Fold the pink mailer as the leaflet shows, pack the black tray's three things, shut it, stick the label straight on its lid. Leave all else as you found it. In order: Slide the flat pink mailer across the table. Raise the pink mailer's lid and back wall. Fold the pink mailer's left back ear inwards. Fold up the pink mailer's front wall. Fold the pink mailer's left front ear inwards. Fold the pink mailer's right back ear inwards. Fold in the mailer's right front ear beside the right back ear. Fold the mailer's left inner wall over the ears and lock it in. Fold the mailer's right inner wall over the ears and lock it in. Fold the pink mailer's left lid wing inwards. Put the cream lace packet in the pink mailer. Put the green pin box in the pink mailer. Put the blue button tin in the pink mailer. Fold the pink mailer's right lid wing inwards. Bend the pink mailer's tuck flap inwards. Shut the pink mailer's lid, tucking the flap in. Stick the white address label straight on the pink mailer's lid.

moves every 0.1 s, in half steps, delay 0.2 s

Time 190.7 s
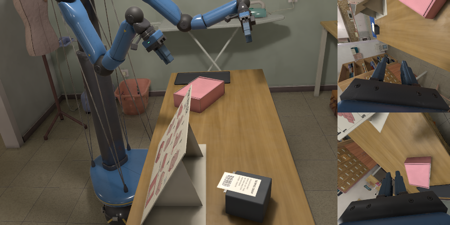C529 R489621575554583486439550562013e410631610 L587622642501554416517583554040e511611702

L521482496497480511500
L510492499499490504500
hold
L500500500
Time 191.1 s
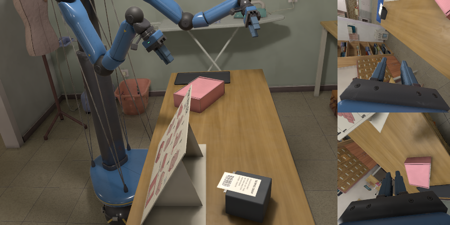C529 R489621575554583486439550562013e410631610 L594617640511553416495585553040e512610702

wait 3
R499500501
R494498503
R494498503
hold
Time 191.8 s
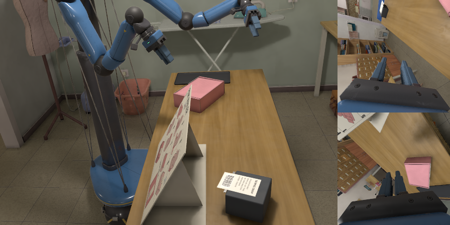C529 R489621575554583486439550562013e410631610 L594617640512553416494585552040e512610702

hold
hold
B502498497
B507492488
R499500499 B514483476
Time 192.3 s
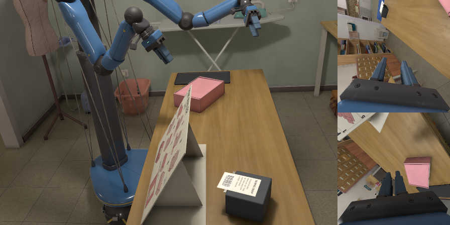C529 R488621575554583486439550562013e410631610 L594617640512553416494585552040e512610701

L499500490501500501500 B520476465
B524470458
B526466453
R497502494501500499500 B527465451
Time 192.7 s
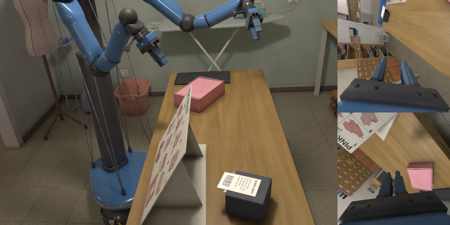C529 R479620559553583481445551566013e402631597 L590617615504552415498585552040e513610677

B526467453
B523471458
B519477466
B513484475
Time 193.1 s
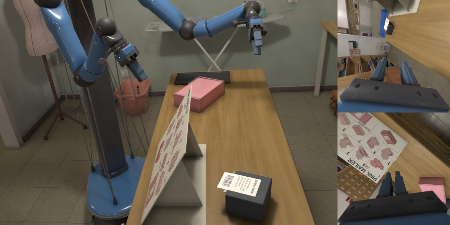C529 R459621527550583474455550574013e389631578 L577617566492553416506585553040e510610641

B507492486
B503497494
B505498494
B511494486
